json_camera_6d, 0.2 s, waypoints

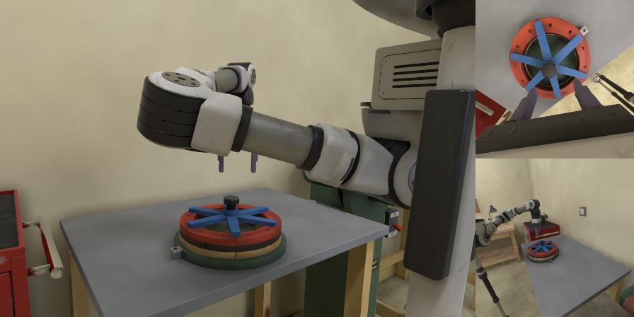R -1 22 795, -3 99 15, 100 1 10, 70. Base. Camera 351, 3 -99 -15
{"arm": {"position": [-0.001, 0.022, 0.795], "rotation": [-0.094, -0.154, 0.984, 0.995, 0.013, 0.097], "gripper": 0.070}, "base": [0.000, 0.000, 0.000]}

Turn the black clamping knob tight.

{"arm": {"position": [0.023, -0.004, 0.765], "rotation": [-0.093, -0.152, 0.984, 0.995, 0.012, 0.096], "gripper": 0.070}, "base": [0.000, 0.000, 0.000]}
